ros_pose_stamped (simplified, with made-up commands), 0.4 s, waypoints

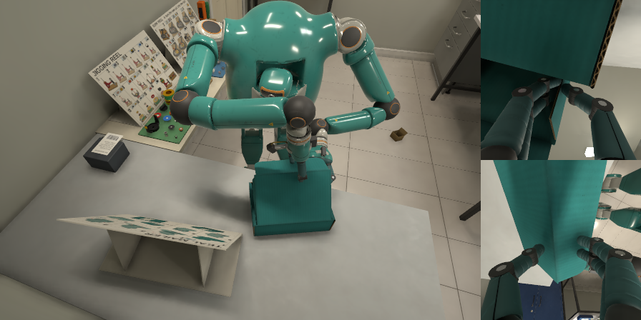R 442 20 983, -7 14 -99, -100 -4 7, 50, tips 0 -34 146, 12 33 147, -12 33 147. L 450 105 884, 96 -16 -22, 12 98 -19, 0, tips 0 9 145, 12 -8 148, -12 -8 146. Base. Camera 894 -148 1580, -64 -1 -77, 4 100 -4
right_pose: {position: {x: 0.4416, y: 0.0202, z: 0.9830}, orientation: {x: -0.718, y: 0.691, z: 0.077, w: 0.026}}
right_gripper: {position: 0.0499}
right_thumb: {thumb_x: 0.0000, thumb_y: -0.0343, thumb_z: 0.1456}
right_index: {index_x: 0.0115, index_y: 0.0326, index_z: 0.1468}
right_middle: {middle_x: -0.0115, middle_y: 0.0329, middle_z: 0.1465}
left_pose: {position: {x: 0.4498, y: 0.1051, z: 0.8835}, orientation: {x: -0.012, y: 0.780, z: -0.110, w: 0.616}}
left_gripper: {position: 0.0000}
left_thumb: {thumb_x: 0.0000, thumb_y: 0.0089, thumb_z: 0.1449}
left_index: {index_x: 0.0115, index_y: -0.0076, index_z: 0.1476}
left_middle: {middle_x: -0.0115, middle_y: -0.0076, middle_z: 0.1461}
base: {forward: 0.0000, left: 0.0000, turn_left: 0.000}

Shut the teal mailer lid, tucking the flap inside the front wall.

right_pose: {position: {x: 0.4413, y: 0.0193, z: 0.9806}, orientation: {x: -0.718, y: 0.691, z: 0.077, w: 0.026}}
right_gripper: {position: 0.0501}
right_thumb: {thumb_x: 0.0000, thumb_y: -0.0345, thumb_z: 0.1452}
right_index: {index_x: 0.0115, index_y: 0.0331, index_z: 0.1467}
right_middle: {middle_x: -0.0115, middle_y: 0.0325, middle_z: 0.1466}
left_pose: {position: {x: 0.4254, y: 0.1094, z: 0.8863}, orientation: {x: -0.011, y: 0.783, z: -0.106, w: 0.612}}
left_gripper: {position: 0.0197}
left_thumb: {thumb_x: 0.0000, thumb_y: 0.0233, thumb_z: 0.1447}
left_index: {index_x: 0.0115, index_y: -0.0220, index_z: 0.1469}
left_middle: {middle_x: -0.0115, middle_y: -0.0205, middle_z: 0.1460}
base: {forward: 0.0000, left: 0.0002, turn_left: 0.000}
